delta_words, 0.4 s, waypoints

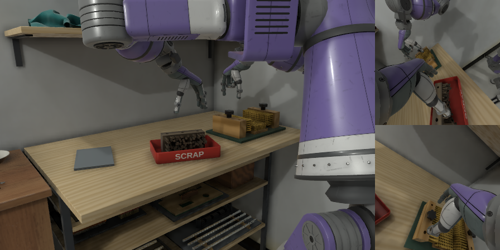R 168 175 1124, -1 100 0, -52 0 85, 47, tips 15 4 124, 15 89 125, 6 43 74, -10 40 66. L 9 185 918, 0 100 0, -79 0 -61, 96, tips 15 9 124, 21 -103 125, 4 -103 125, -12 -103 121. Base. Camera 1158, 0 26 97, 100 1 0

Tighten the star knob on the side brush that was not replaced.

R right 14 up 16 near 28 tipaway 0 open 1t500500500i500500500m500500500r500500500 L right 0 ccw 1 tipleft 1t500500500i500500500m500500500r500500500 B500500500
